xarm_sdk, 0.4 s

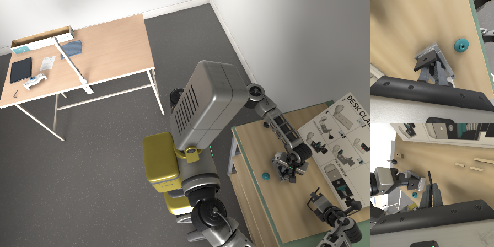R 495 -209 107, 11 65 -75, 51 -68 -52, 5. L 449 -69 58, 0 0 -100, -73 69 0, 14. Base. Camera 42 -331 1106, 0 52 -86, 97 -20 -11
right.set_servo_cartesian([494.9, -209.3, 106.6, -145.2, -24.1, 21.0])
right.set_gripper_position(36)
left.set_servo_cartesian([448.6, -69.1, 58.0, -180.0, 0.0, -133.4])
left.set_gripper_position(106)
base.move(0.0, 0.0, 0.0)

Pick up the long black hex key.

right.set_servo_cartesian([443.2, -190.7, 117.5, -127.7, 6.4, -16.9])
right.set_gripper_position(0)
left.set_servo_cartesian([448.6, -69.1, 71.0, -180.0, 0.1, -133.5])
left.set_gripper_position(108)
base.move(0.2, 0.0, 0.0)
